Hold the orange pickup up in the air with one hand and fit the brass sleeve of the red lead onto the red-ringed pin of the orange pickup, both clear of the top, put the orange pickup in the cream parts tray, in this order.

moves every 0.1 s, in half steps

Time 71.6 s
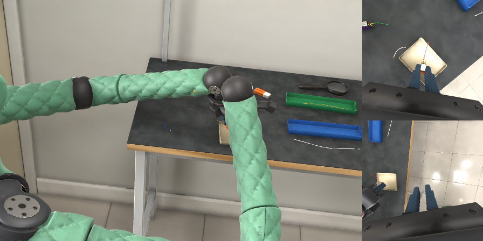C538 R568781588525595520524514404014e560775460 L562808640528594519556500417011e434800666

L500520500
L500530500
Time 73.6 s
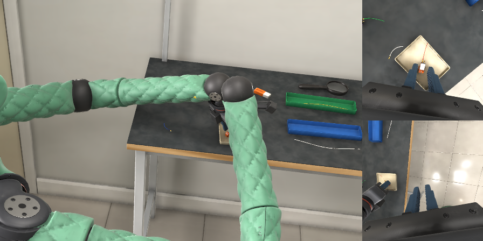C538 R568781588525595520524514404014e560775460 L562812640528594519556500417024e433802665

L472432505497500498500
L445426512495500497500e470458540
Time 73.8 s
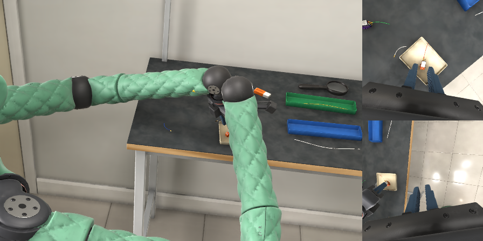C538 R568781588525595520524514404014e560775460 L560806640529594518556499417024e432799667

L421430517494502494500e449464553
L416440518493502496500e440472553
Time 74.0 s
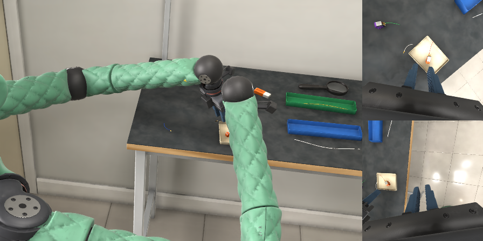C538 R568781588525595520524514404014e560775460 L555800641530594517555498417024e426795674

L428452514493502496500e448466546
L448462510e462468534
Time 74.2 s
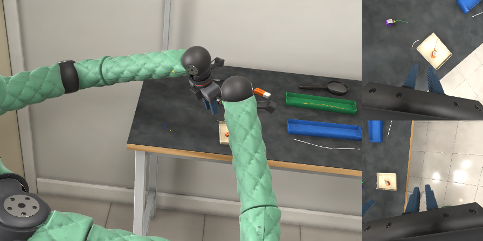C538 R568781588525595520524514404014e560775460 L545793643532594514555494416024e420791679

L466476506497500501500
L483488502497500501500
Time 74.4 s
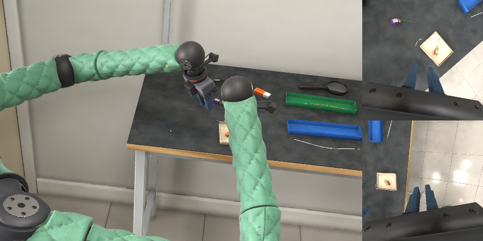C538 R568781588525595520524514404014e560775459 L541791644532594514554493416024e417789681

L492494502
hold
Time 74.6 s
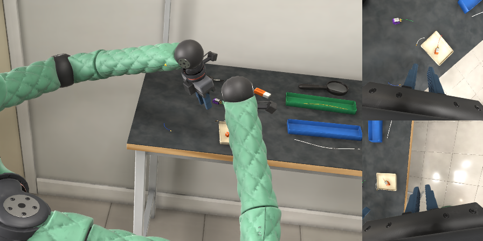C538 R568781588525595520524514404014e560775460 L541791644532594513554493416024e417789682

hold
hold
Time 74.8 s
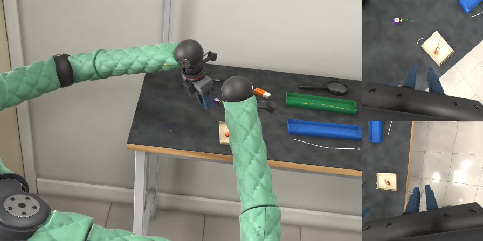C538 R568781588525595520525514404014e560775460 L541791644532594513555493417024e416789682

hold
L497496501
hold
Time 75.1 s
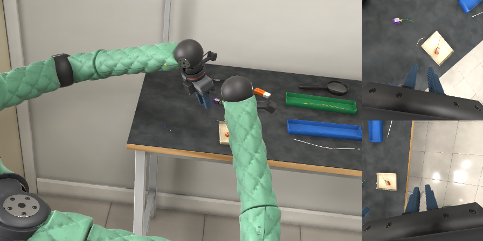C538 R568781588525595520525514404014e560775460 L541790644532594513555493416024e416789682

hold
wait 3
L497498498
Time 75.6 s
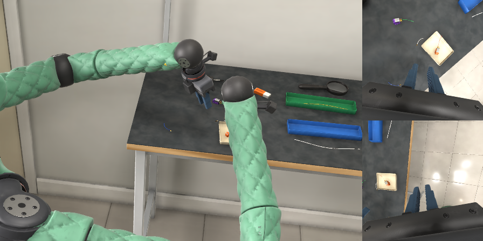C538 R568781588525595520524514404014e560775460 L541790644532594513554493416024e416789682

hold
hold
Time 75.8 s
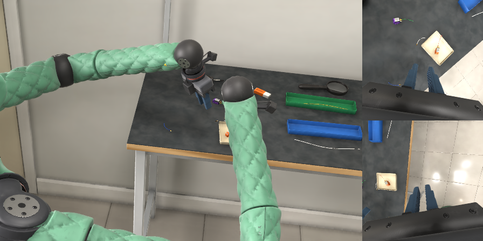C538 R568781588525595520524514404014e560775460 L541791644532594513554493416024e416789682

L497496501
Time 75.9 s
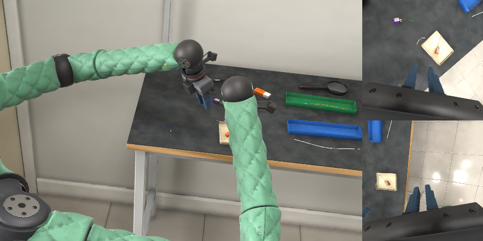C538 R568781588525595520524514404014e560775460 L541791644532594513554493416024e416789682

done
